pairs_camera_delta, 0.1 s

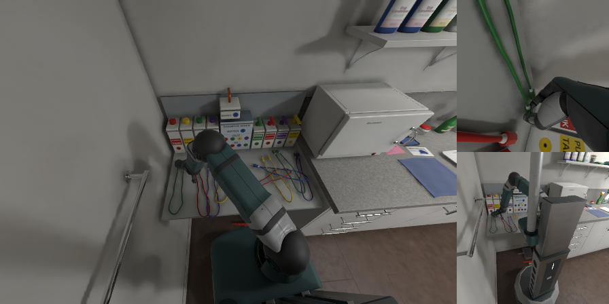R -276 71 982, 6 -6 100, -99 -12 5, 1, tips 14 37 123, 15 61 126, 7 45 63. Base. Head -10 49. Camera 1660, 0 -65 -76

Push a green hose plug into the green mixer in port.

position x=+31 y=-22 z=-17 rotation rx=+0.7 ry=+2.5 rz=-1.5 grip=-1 thumb thumb_x=+3 thumb_y=+21 thumb_z=-8 index index_x=+5 index_y=-27 index_z=-11 middle middle_x=+0 middle_y=+0 middle_z=+0 | base forward=+0 left=+0 turn_left=+0.0 | head pan=-0.1 tilt=+0.0
